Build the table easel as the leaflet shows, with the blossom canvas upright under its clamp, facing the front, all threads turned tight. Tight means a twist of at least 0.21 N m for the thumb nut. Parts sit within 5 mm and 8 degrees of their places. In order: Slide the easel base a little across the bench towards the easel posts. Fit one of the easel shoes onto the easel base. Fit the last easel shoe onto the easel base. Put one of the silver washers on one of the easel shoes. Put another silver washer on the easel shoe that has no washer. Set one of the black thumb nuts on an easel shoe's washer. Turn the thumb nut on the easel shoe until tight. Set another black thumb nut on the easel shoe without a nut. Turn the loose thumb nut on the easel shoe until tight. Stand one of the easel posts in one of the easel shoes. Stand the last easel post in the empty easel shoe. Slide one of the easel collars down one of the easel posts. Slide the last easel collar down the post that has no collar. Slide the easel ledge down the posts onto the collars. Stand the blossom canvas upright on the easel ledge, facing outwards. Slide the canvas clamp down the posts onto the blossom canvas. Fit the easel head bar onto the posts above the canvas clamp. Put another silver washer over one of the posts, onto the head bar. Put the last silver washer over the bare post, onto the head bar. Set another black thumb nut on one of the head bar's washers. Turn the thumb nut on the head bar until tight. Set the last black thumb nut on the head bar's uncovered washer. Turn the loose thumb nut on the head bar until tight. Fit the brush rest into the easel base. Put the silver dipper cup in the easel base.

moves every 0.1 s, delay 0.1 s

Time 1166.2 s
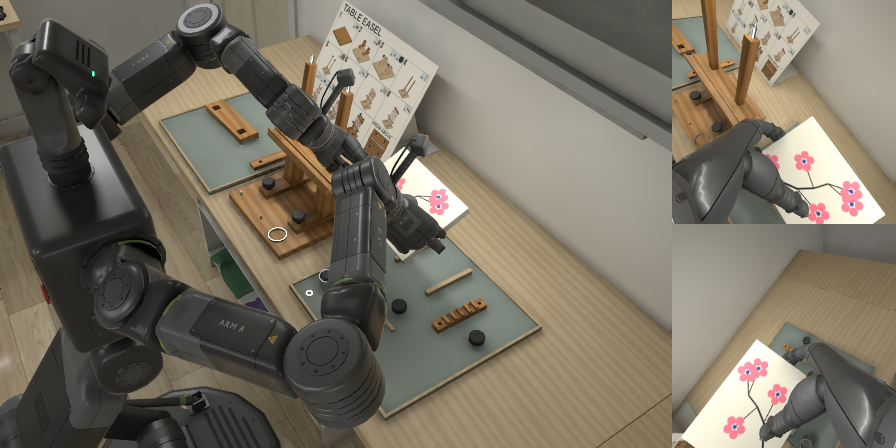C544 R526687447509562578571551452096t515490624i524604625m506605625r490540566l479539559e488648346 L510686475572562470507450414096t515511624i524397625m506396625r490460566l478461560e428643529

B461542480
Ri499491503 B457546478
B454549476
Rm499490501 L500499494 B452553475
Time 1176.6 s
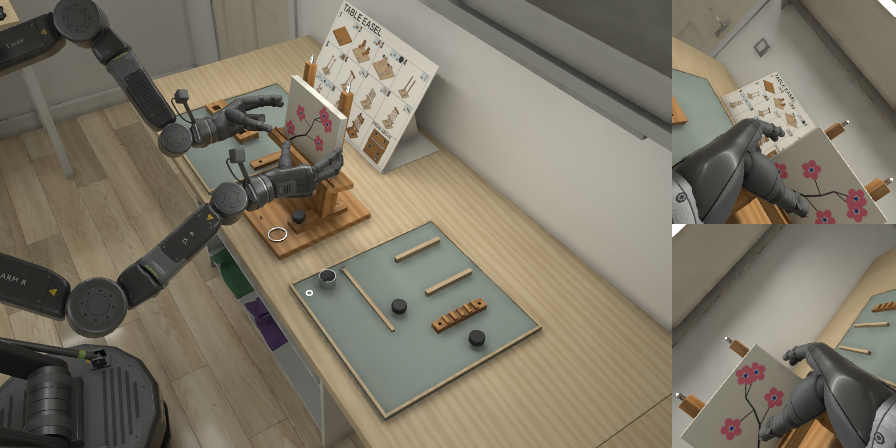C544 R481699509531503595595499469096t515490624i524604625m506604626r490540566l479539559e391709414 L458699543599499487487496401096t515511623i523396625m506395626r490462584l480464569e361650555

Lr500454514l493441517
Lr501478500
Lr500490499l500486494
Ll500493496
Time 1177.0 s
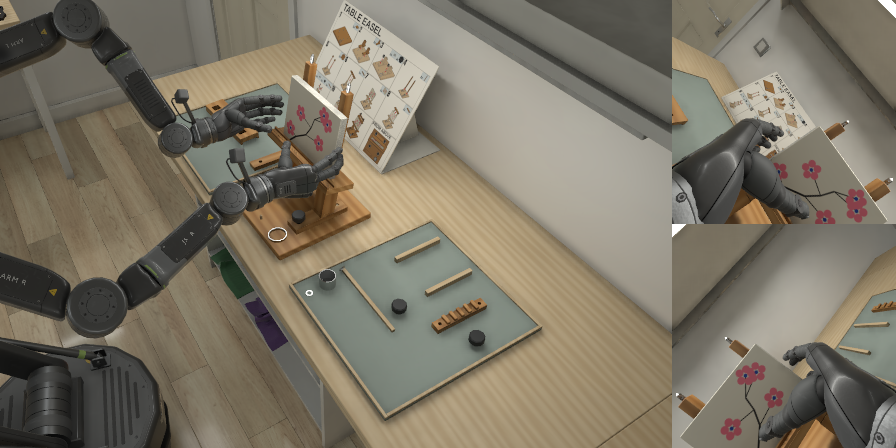C544 R481699509531503595595499469096t515490624i524604625m506604626r490540566l479539559e391709414 L458699543599499487487496401096t515512623i521395624m504394626r488401623l472404607e361650555

Lr500496499l499493497
Ll499494497
Ll499496498
hold
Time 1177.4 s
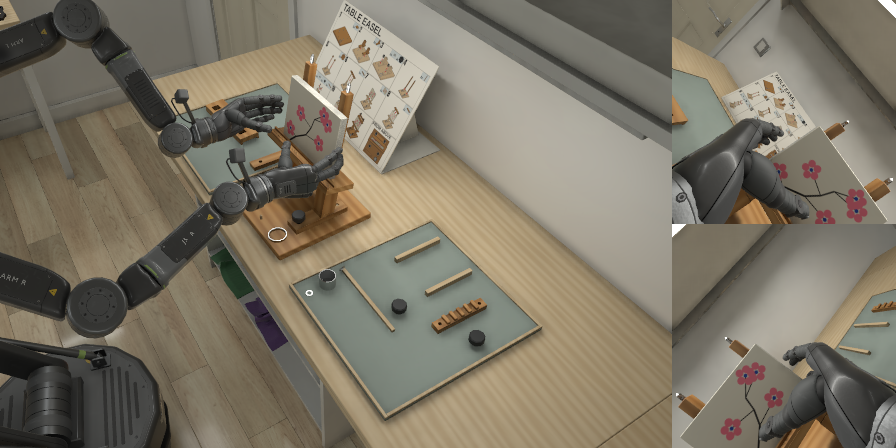C544 R481699509531503595595499469096t515490624i524604625m506604626r490540566l479539559e391709414 L458699543599499487487496401096t515512623i521395624m504394626r487393622l472397603e361650555

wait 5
R498498491498500501500 L487502504497498502500t500490502i500508502m500504500r500504500l500503501e497500508
R498497481496501502500 L475505509494494505500t500485502i500514502m500510500r500510500l501507504e492498517
R495496468494502503500 L460509515490489508500t500486501i500514501m500511500r500512500l500507504e488492521
R491497461492502505500 L452511518487486510500t500495500m500511500r500512500
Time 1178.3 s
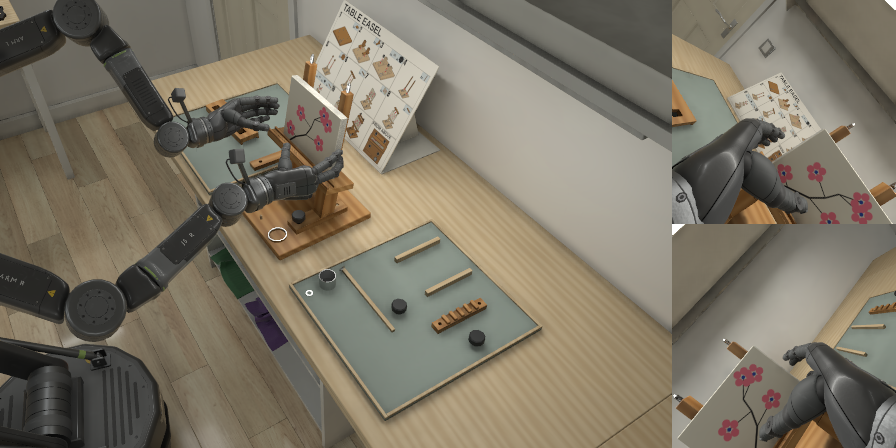C544 R481699507531505595595500469096t515490624i524604625m506604626r490540566l479539559e392707410 L456700544599501489489494401094t515507624i521399625m504396626r487396622l472398604e360649558

R487495452488503506500 L449512519485483512500t500497500m500504500r500505500l500507503
R485496446485504509500 L451512518483482513500m500505500r500504500
R483497445481504511500 L457510516483481514500t500495500m500499500
R482497445479505513500e493452453 L461509515483481514500t500489500i500503500m500501500
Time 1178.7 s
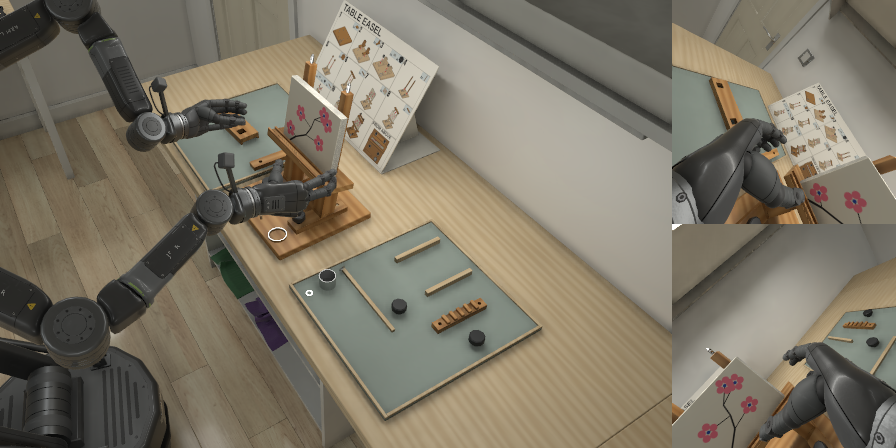C544 R477698489534521592593503465096t515490624i524604625m506604626r490540566l479539559e391697392 L437706552598517509513475404072t515496625i521411626m504408626r488409622l472408608e354645567

R482496448477505513500 L466508514483481514500t500499500i499500500m500501500
R483496452477506513500 L468507513482481514500t500504500i500499500m500503500
R484496456476506514500 L470506513482480514500i500499500
R485496459476506514500 L471506512482481514500
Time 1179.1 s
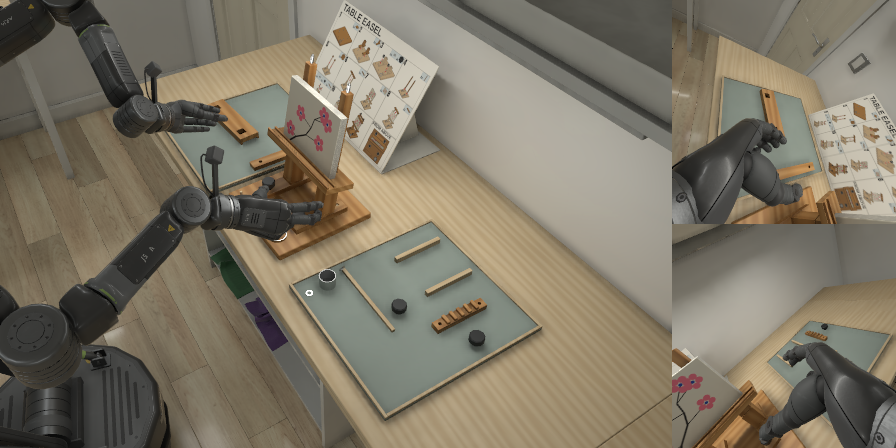C544 R471698468535550579590507456096t515490624i524604625m506604626r490540566l479539559e388681377 L423710558589538526541460418067t515493625i521411626m504410626r488410622l472409609e349644573

R486495460476505514500 L472506512483481514500e489498512
R486496460476505514500 L473505513483481514500
R485496460476506514500 L474505512483481514500
R485497458476506514500e500479500 L474506513482481514500
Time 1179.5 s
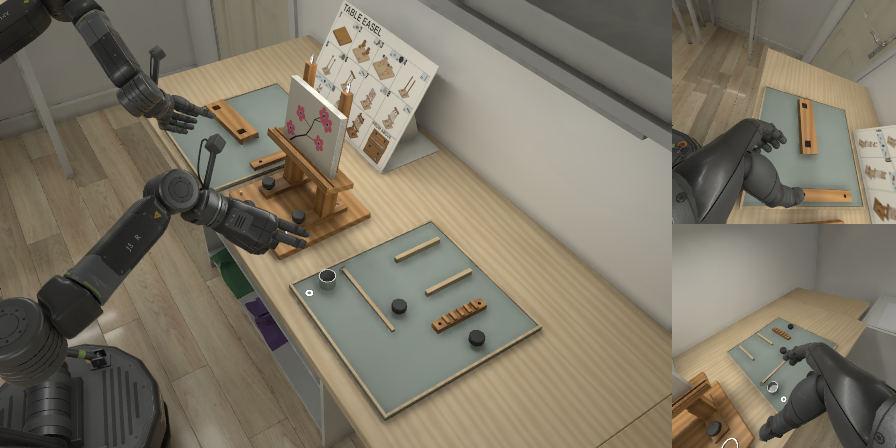C544 R466699452528577557584509447096t515490624i524604625m506604626r490540566l479539559e386673373 L412713563572560535567454441070t515496625i521411626m504411626r488410622l472409609e345644578

R485497455477506514500 L473507513482481514500
R484496452477506513500 L473506514483481514500
R483498449478506513500 L471507514483482514500
R482498448480505511500 L470507515483482514500
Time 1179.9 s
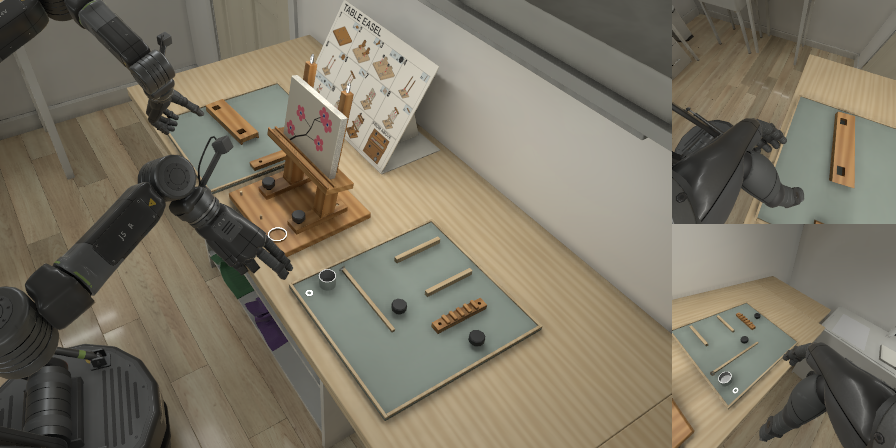C544 R459699434516594530578506438096t515490624i524604625m506604626r490540566l479539559e385666372 L401717568550579534586458471070t515496625i521411626m504411626r488410622l472409609e341646584

R483498446483505510500 L468508517483481514500
R484498449486504508500 L466509518483481514500
R487499459490503506500 L462511520483481514500
R490499471493501504500 L458513521483482513500
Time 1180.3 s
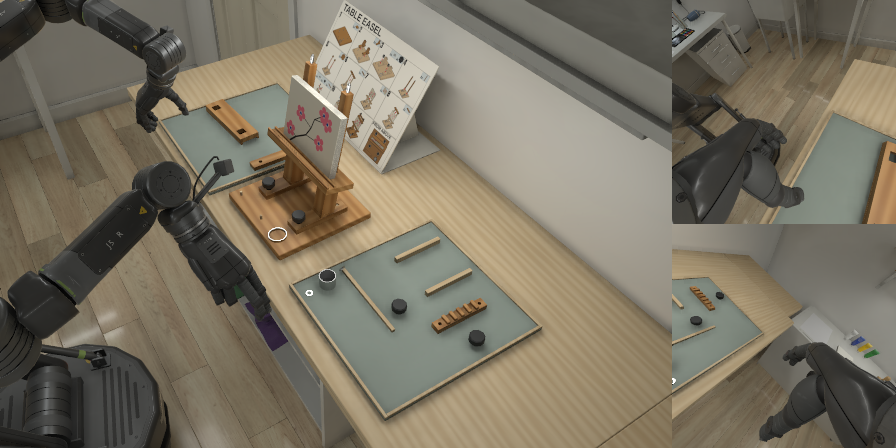C544 R452699413504600507574502432096t515490624i524604625m506604626r490540566l479539559e381664366 L389721574526593524596473502070t515496625i521411626m504411626r488410622l472409609e334651591

R494499484496501502500 L453514524484483513500
L451515524485484512500
L457513521488487510500
L468510515492491507500
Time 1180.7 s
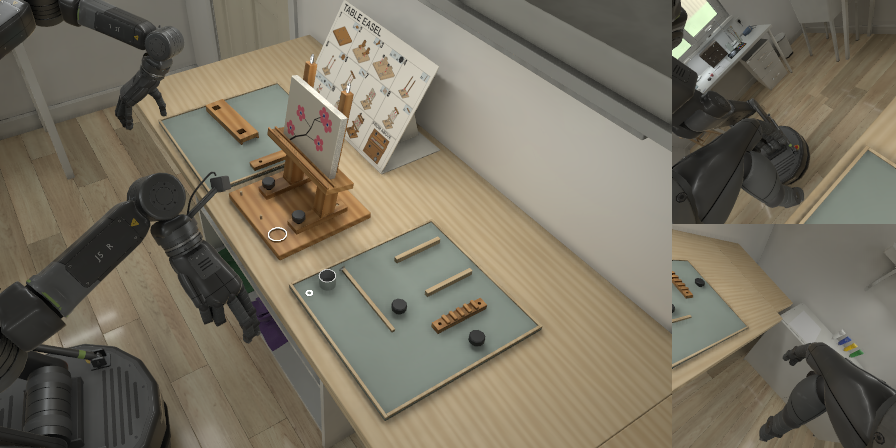C544 R450699404500600501572500431096t515490624i524604625m506604626r490540566l479539559e379665363 L371726582506600507596492528070t515496625i521411626m504411626r488410622l472409609e323658600

L482505508
hold
L498499500500500500500
hold
